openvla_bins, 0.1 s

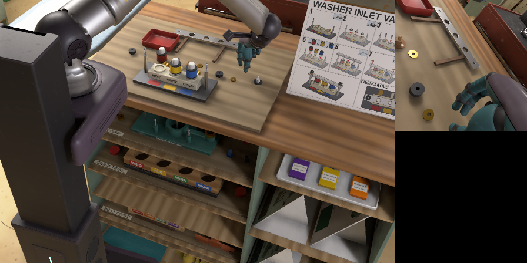R 150 -212 1565, -4 73 68, -17 -68 72, 18, tips 15 31 125, 24 63 126, 6 64 126, -10 40 66, -22 39 59. Base. Camera 1856, 3 -73 -68

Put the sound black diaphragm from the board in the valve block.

134 130 127 128 128 128 46 128 128 128 128 128 128 128 128 128 128 128 128 128 128 128 128 128 128
